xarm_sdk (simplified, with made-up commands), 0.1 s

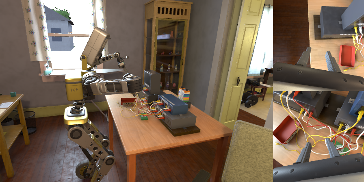R 405 -77 956, 46 32 -83, 58 -81 1, 45. L 460 407 1052, 48 -15 -87, -30 -95 0, 45. Base. Camera -33 -1261 1409, 33 89 -31, 94 -34 2
right.set_servo_cartesian([405.5, -77.3, 955.6, 179.3, -34.2, 35.8])
right.set_gripper_position(347)
left.set_servo_cartesian([460.4, 406.9, 1052.4, -180.0, -30.0, -17.8])
left.set_gripper_position(346)
base.move(0.0, 0.0, 0.0)

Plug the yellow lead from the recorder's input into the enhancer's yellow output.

right.set_servo_cartesian([384.5, -26.7, 952.2, 179.8, -34.9, 46.1])
left.set_servo_cartesian([460.5, 407.0, 1052.4, -180.0, -30.0, -17.8])
base.move(0.2, 0.0, 0.0)
